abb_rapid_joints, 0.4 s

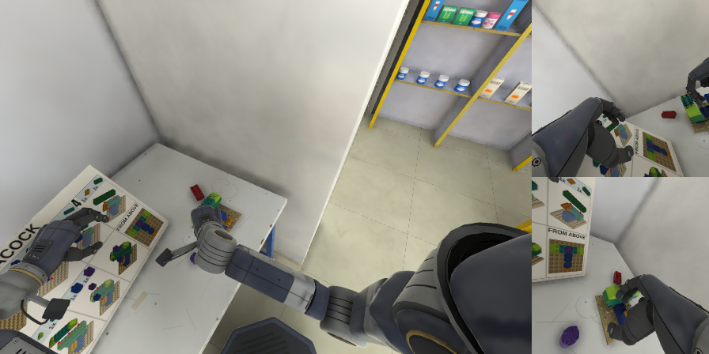R joints -25 12 -28 95 -28 -68 51, 443 83 105, 21 12 -97, 97 10 22, 45, tips 15 17 124, 24 77 126, 6 77 125, -10 40 66, -22 39 59. L joints 36 1 13 114 65 -80 -59, 440 308 216, 54 -21 -82, -76 29 -58, 45, tips 15 -17 124, 23 -77 125, 6 -77 125, -10 -40 66, -21 -39 60. Torso joints 654. Base. Head -15 50. Camera 106 -19 710, 61 -17 -77, -27 -96 0
T_ROB_R: MoveAbsJ [-25.0,12.3,-28.0,95.3,-27.6,-68.4,51.2], vmax, fine, tool0;
T_ROB_R: g_MoveTo 45.3;
T_ROB_R: Set_thumb [15.0,16.8,124.2];
T_ROB_R: Set_index [23.7,76.9,125.7];
T_ROB_R: Set_middle [6.1,77.2,125.1];
T_ROB_R: Set_ring [-9.8,40.4,65.7];
T_ROB_R: Set_little [-21.6,39.5,59.0];
T_ROB_L: MoveAbsJ [35.8,1.3,12.8,114.0,64.7,-80.0,-59.4], vmax, fine, tool0;
T_ROB_L: g_MoveTo 45.5;
T_ROB_L: Set_thumb [15.0,-16.6,124.1];
T_ROB_L: Set_index [23.4,-76.9,125.2];
T_ROB_L: Set_middle [5.9,-77.3,125.0];
T_ROB_L: Set_ring [-9.8,-39.9,65.8];
T_ROB_L: Set_little [-21.1,-39.3,59.6];
Set_torso [653.9];
Set_base [0.0,0.0,0.0];
Set_head [-15.5,50.3];

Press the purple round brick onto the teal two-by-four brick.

T_ROB_R: MoveAbsJ [-25.8,14.6,-32.4,92.7,-22.6,-67.4,28.3], vmax, fine, tool0;
T_ROB_R: g_MoveTo 45.0;
T_ROB_R: Set_thumb [14.9,17.2,124.2];
T_ROB_R: Set_index [23.6,77.1,125.7];
T_ROB_R: Set_middle [6.0,77.3,125.0];
T_ROB_R: Set_ring [-9.9,40.4,65.7];
T_ROB_R: Set_little [-21.4,39.6,59.4];
T_ROB_L: g_MoveTo 45.7;
T_ROB_L: Set_thumb [14.3,-17.0,124.1];
T_ROB_L: Set_index [23.4,-76.6,125.1];
T_ROB_L: Set_middle [5.9,-77.0,125.0];
T_ROB_L: Set_ring [-9.9,-39.8,65.8];
T_ROB_L: Set_little [-20.9,-39.3,59.7];
Set_head [-15.3,50.3];
